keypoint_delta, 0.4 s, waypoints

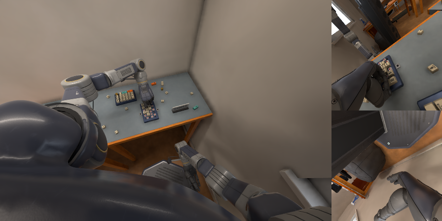R 167 782 -45, 34 -27 -90, 12 96 -24, 96, tips 15 -12 123, 21 106 124, 4 106 125, -13 107 122, -28 104 102. L -128 613 421, -1 100 0, -36 0 93, 0, tips 17 -39 104, 20 -50 104, 6 -44 64, -10 -42 57, -22 -42 52. Base. Camera 1438, 0 85 52, 100 0 0

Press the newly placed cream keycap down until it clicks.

R499500502501500501501499500 L479481489495500517510499484t500516504i497479503m500500510r500502506l501502506 B500500500
